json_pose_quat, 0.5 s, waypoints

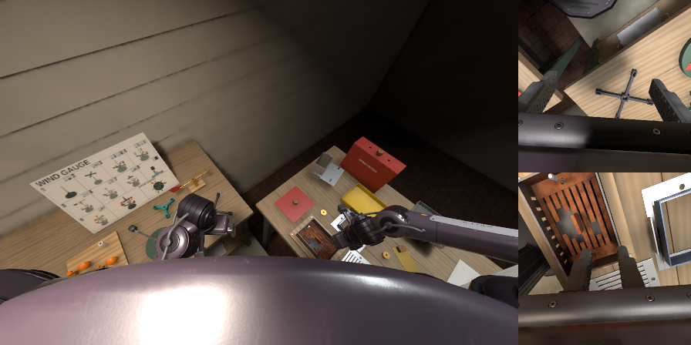R 284 -302 113, 10 5 -99, 43 -90 0, 30. L 270 148 234, 0 0 -100, 0 100 0, 110. Base. Camera 122 -2 844, 54 1 -84, 1 -100 0
{"right": {"position": [0.284, -0.302, 0.113], "rotation": [0.013, -0.974, -0.218, -0.054], "gripper": 0.030}, "left": {"position": [0.270, 0.148, 0.234], "rotation": [0.001, 0.000, -1.000, -0.001], "gripper": 0.110}, "base": [0.000, 0.000, 0.000]}

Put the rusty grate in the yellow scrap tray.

{"right": {"position": [0.295, -0.251, 0.105], "rotation": [0.000, -0.940, -0.341, 0.004]}, "left": {"rotation": [0.001, 0.000, -1.000, 0.000]}}
